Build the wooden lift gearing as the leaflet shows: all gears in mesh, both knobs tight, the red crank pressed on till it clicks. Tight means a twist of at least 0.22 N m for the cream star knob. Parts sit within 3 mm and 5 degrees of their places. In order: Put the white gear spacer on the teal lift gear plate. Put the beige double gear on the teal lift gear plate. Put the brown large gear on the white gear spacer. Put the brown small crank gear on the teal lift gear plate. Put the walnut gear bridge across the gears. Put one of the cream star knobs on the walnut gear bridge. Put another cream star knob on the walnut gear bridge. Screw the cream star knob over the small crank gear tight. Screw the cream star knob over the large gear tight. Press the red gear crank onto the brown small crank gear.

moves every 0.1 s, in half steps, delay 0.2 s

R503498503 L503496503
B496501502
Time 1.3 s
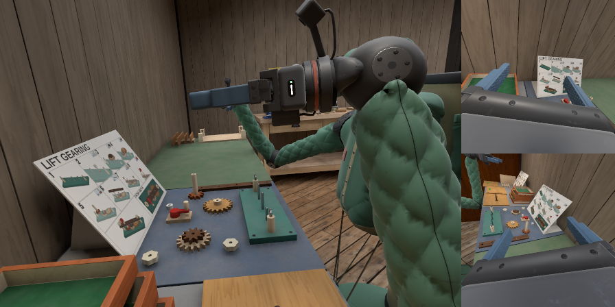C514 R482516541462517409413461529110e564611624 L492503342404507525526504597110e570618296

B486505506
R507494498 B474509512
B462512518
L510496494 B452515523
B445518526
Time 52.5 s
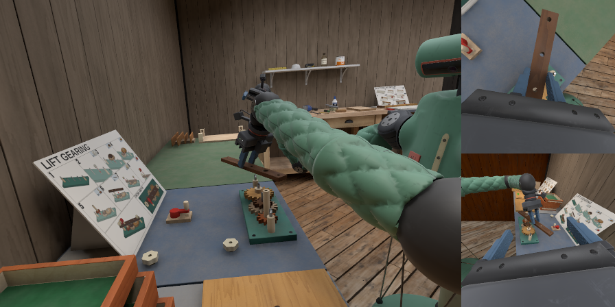C514 R527516514478517404409461514110e599612598 L510562445474587543586500551033e563541303

L525488459500536500500
L526490457498536499500
L524490460500534500500
L521496463501530498500
L513512475501520498500e509516489
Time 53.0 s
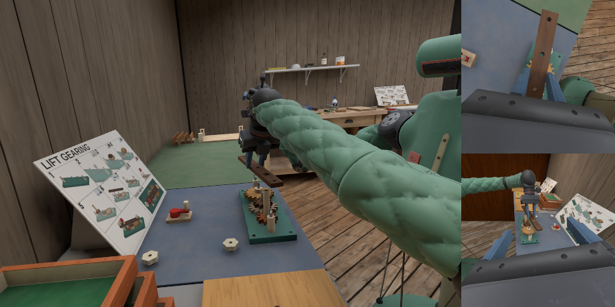C514 R527516514478517404409461514110e599612598 L516559433490587549598501518033e569546294

L508524486498510499500
L504520495
L503508499
hold
L502500496
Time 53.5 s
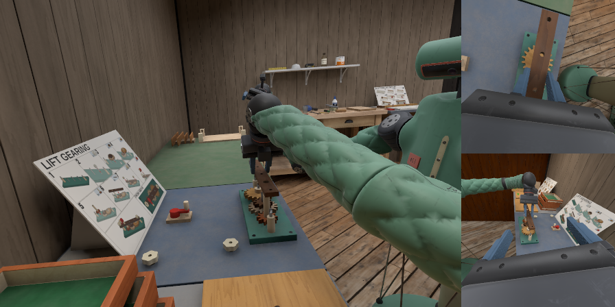C514 R527516514478517404409461514110e598612598 L518563429497587550600500506033e571548292

hold
hold
L503496499
hold
hold
hold
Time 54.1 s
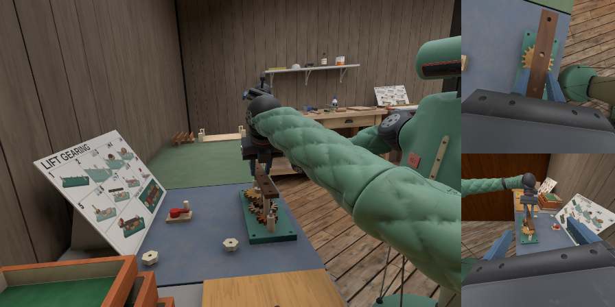C514 R527516514478517404409461514110e598612598 L518564429497587549600500506033e571548292

L502502501502502501500
L503508503
L503510503500502500500
L503510499
L501514498
L503520499
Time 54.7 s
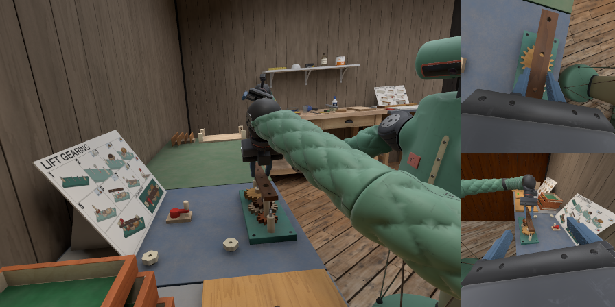C514 R527516514478517404409461514110e598612598 L518566430498587550600500505033e571550292

L503524497
L502524496
L501522498
L503516499
L503512499
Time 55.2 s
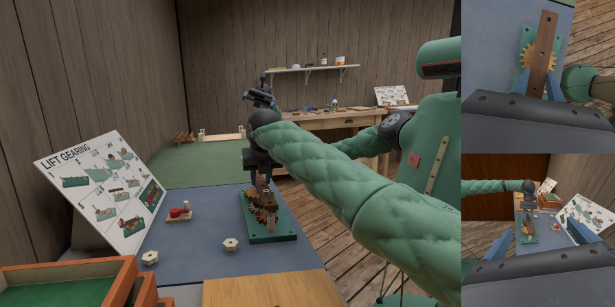C514 R527516514478517404409461514110e598612598 L518573430498587550600500505033e572553291

L500508500
L501502498
L503502497
L504502500
hold
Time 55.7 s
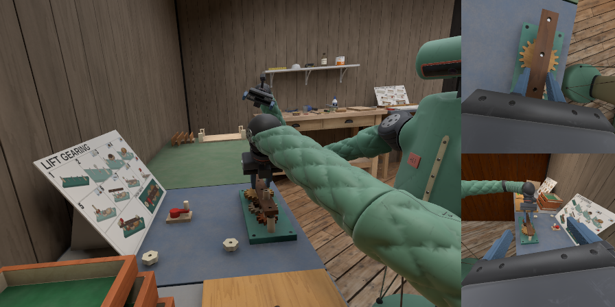C514 R527516514478517404409461514110e598612598 L518575429498587549600500505033e572554291

L504498502
L502500501
hold
L500502500
L502504501
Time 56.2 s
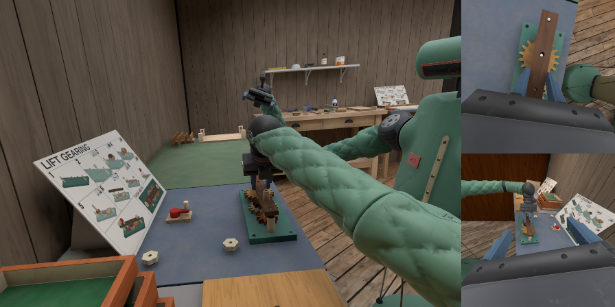C514 R527516514478517404409461514110e598612598 L518576429498587550600500505033e572555291

L503508499
L504508500
L503504499
L502502501
hold
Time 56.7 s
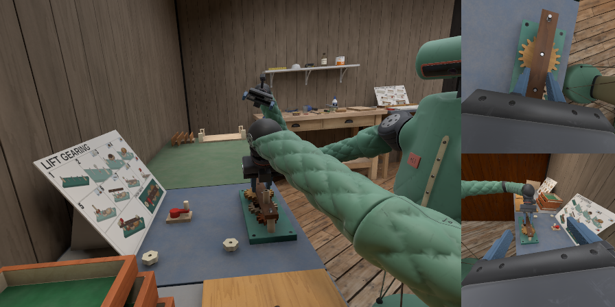C514 R527516514478517404409461514110e598612598 L518578429498586550600500505033e572556291

hold
L502500501500500500514
hold
hold
hold
hold
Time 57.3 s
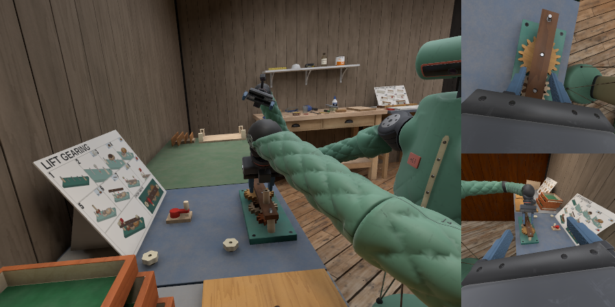C514 R527516514478517404409461514110e598612598 L518578430498587550600500505047e572556291

hold
R499500497504496500460 L503480497
R495504496510492498460 L503462493500498500500
R489508495517486497460e486490498 L505444483500492500500e505472493
R485510495522480494460e461462489 L509436469502484501500
R484512493527478492480 L512446453502474501500
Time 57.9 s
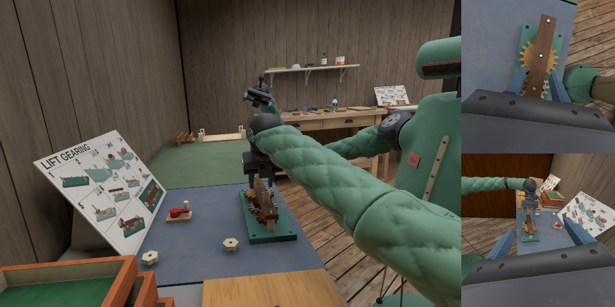C514 R526518513484524404408461506078e596609598 L519571428496587550600500508047e573552290

R482514492529476493500 L515464441502468501500
R480516496529476493500 L515474437502464501500
R481516498529476493500 L516478439502464501500
R481514498528476495500e467436496 L517480437502466501500
R481514498527476494500e481418513 L517480437502466501500
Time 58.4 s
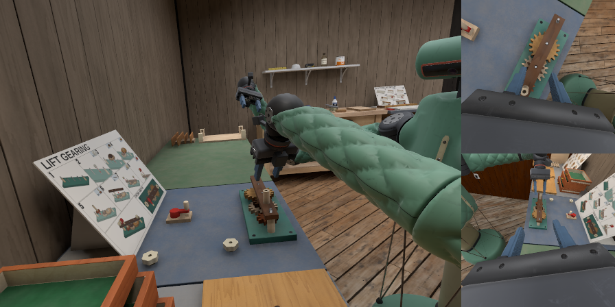C514 R520522513507548413408470476058e584595594 L522562414481586548593500536047e585547278

R480514500529476493500e485412515 L518478436502464501500
R480514500529478493500e479416504 L517478437501466503500
R479516497528476495500e474416495 L516478435502464501500
R480516491528476497500e473422488 L515478437502464501500
R478520475527474499500e465426476 L518478436501464503500
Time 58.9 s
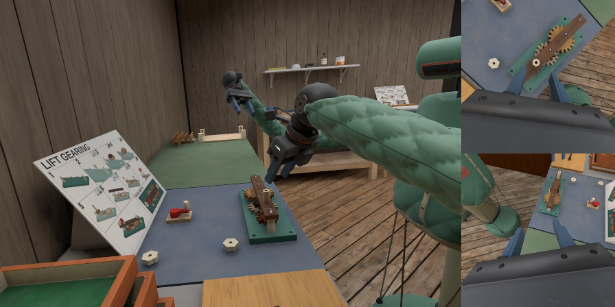C514 R514527512529567432415485449058e580572598 L526557397466585541576500565047e600544267

R478524455527474503500e462428468 L518478434501464503500
R482528431523476508500e462432463 L518480436502466501500
R484530412519476511500 L518478436502464501500
R489532401514478513500 L518478436499464502500
R490532399509480515500e478404466 L518478436499466502500e539492482
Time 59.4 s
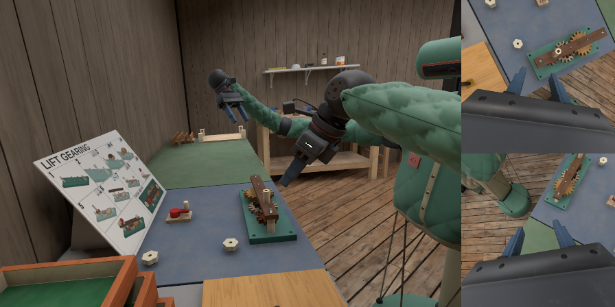C514 R508535498540581457430497428058e571554589 L531552379453584528551500586047e615543259

R491530402506482516500e487382475 L519478438499466502500
R492528400505482518500e471422452 L523476438499464502500
R491532396506482516500e453476429 L521478437501464503500
R488530398504482515500e455474428 L515480437501466503500
R489528401506482516500e460470428 L514482443499468502500
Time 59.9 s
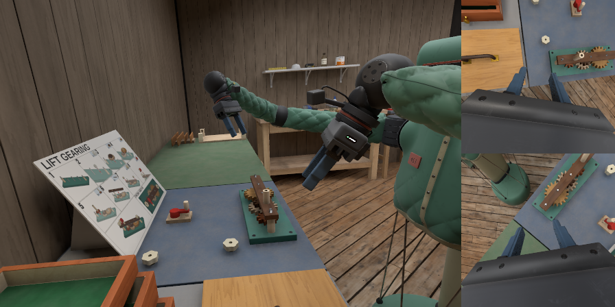C514 R505544470535589471445494417058e562538577 L536546361445583511520500598047e628541254

R491528402505482518500e458482422 L517480453499472502500
R493528403504482515500e455498414 L515484467500480500500
R492528400506482516500e455500408 L510488478500486500500
R491528402506482516500e460500408 L505494489
R490528399506482516500e463498405
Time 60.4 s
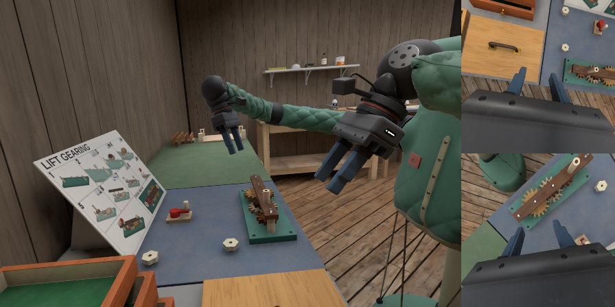C514 R502552442527595482462493408058e552533557 L538543349443582499497499600047e634541251

R491530397506482516500e464500399
R491528402504482515500e468500399
R491528402504482515500 L503496503500498500500
R489528401506482516500
R489526401506482516500
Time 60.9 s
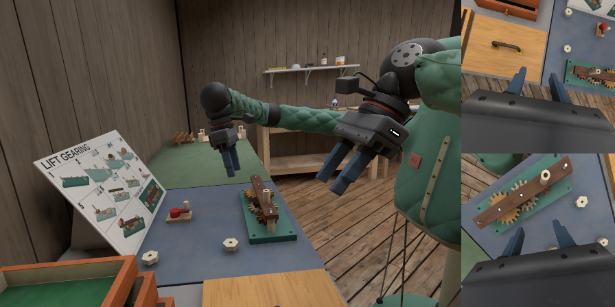C514 R499561414516598491479495402058e544531532 L539543348443582498496500600047e634541251

R490528399506482516500
R490532404506484516500
R492538409505484513500
R494550434504488511500
R495562456503492508500
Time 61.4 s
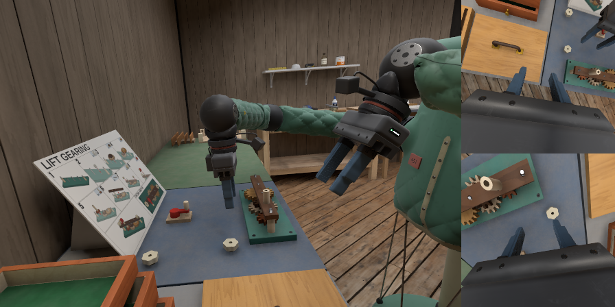C514 R496570387504600499496499400058e540531505 L539543348443582498496500600047e634541252

R498558479500496504500
R501540494
R502518501
R502502501499500502500
hold
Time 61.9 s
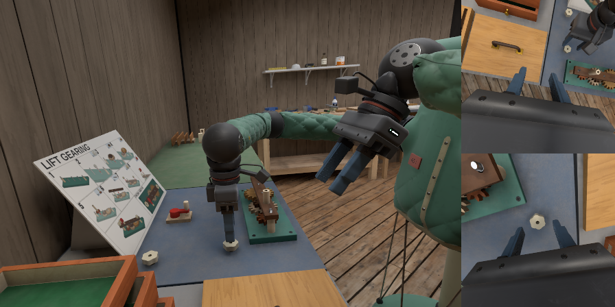C514 R495583381501600501500501400058e540536499 L539543348443582498496500600047e634541252

hold
hold
hold
R502498505 L502498505
R503498508 L503498508
L503496508
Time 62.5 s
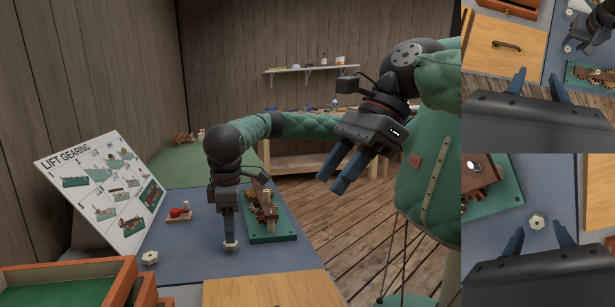C514 R495583381500600500500500400058e540536499 L539543348443582498496500600047e633541252

R503496503
hold
hold
R502510501
R499522502
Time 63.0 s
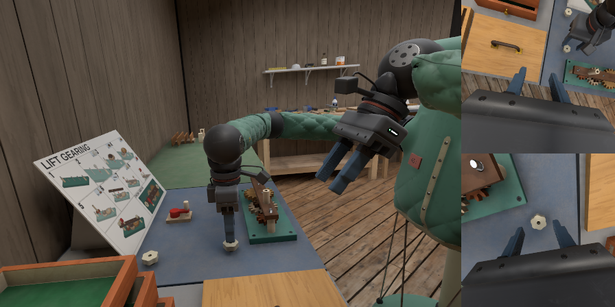C514 R495584382500600500500500400058e540536500 L539543349443582498496500600047e633541252

R499530502
R500530500500498500500
R502528501
R504520502
R503510503
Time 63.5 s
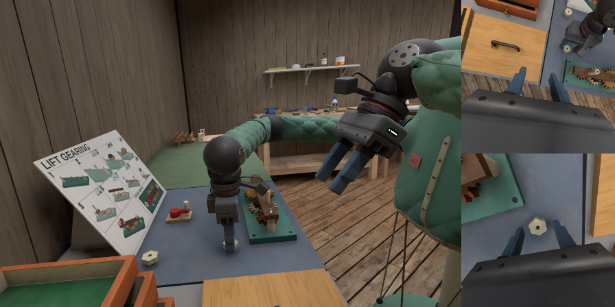C514 R494592381500600501501501400058e539541500 L539543349443582498496500600047e633541252

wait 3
R502496501
hold
R503496499
hold
hold
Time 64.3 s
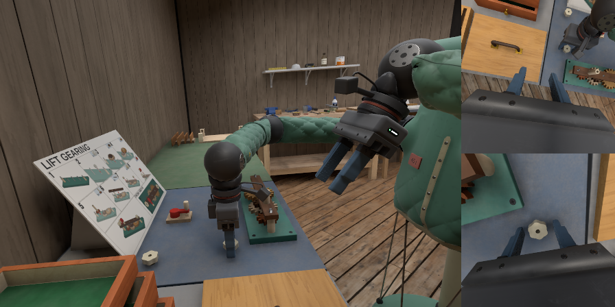C514 R494593381500600501501501400058e539542500 L539543349443582498496500600047e633541252

hold
R501496503500500500460 L501496503500500500511
R501496503500500500460
R504496502500500500460
R504496502500500500460
R502496501499500502465
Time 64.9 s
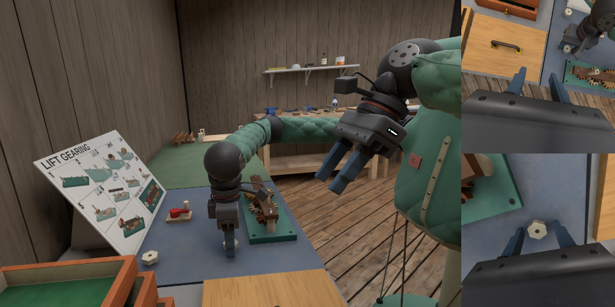C514 R494593381500600501501501400041e539542500 L538543349443582498496499600057e633541252

hold
R503488503 L496500505498504499500
R503472503 L485504509497510497500
R504454515498496499500 L468510514498516495500
R511444533500488500500e503476519 L453514518497522492500
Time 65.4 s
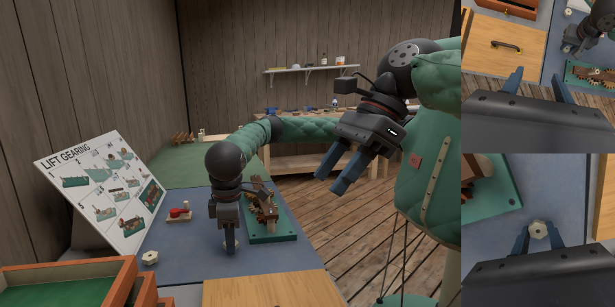C514 R495592381500600500501500400035e539540500 L537544350443582499498500600058e631541252

R519446556500480500500e503478543 L440520522496528489500
R526456579501472498500e505484563 L432522525495532487500
R529470594501466498500e508498582 L430524526495534487500
R530474596501464498500 L430524526495534487500
R532472595501464498500 L430524524495534487500
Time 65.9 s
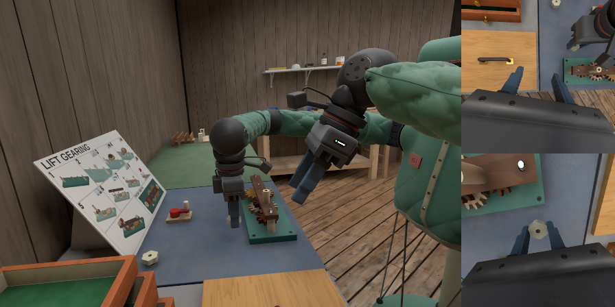C514 R499580395500600500518500402035e541534517 L522549354453588508522503597058e619542257

R532474595501464498500 L432524525495534487500e435504533
R531474597500464500500 L429524523495534487500
R531474597500464500500 L429522523494534489500
R530476594501464498500 L430524524494534489500
R530474594501464498500 L429524521491534490500
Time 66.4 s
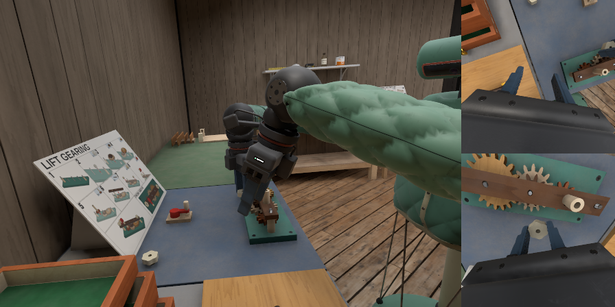C514 R506574420499600500550500413035e546534542 L502557360469594517553502585058e601542266

R530474596500464500500 L429522521489534491500
R530476594500466500500e534506576 L431522522488534493500
R530478590501468498500e535504570 L429522521488534493500e429498562
R527482582501470498500e533506563 L428524519487534494500
R521496562501476498500 L428522519487534494500
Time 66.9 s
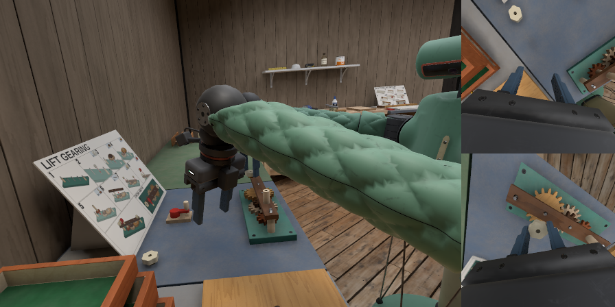C514 R514568446499600500575500434035e556534565 L482564366485597517577502563058e583542280

R513516534500486500500 L428524520485534494500
R505522513 L428522519486532496500
R502514505 L428522519486532496500
R504504502 L431520518487532494500
L437518518487530494500
